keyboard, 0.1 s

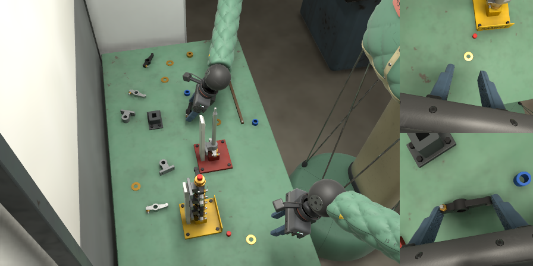R -32 1188 945, -45 89 6, 12 0 99, 81. L 209 1040 430, -42 90 7, 15 -1 99, 40. Base. Camera 1981, 0 82 58, 100 0 0

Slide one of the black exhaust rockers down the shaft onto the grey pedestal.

R> f4 i1 j6 x10
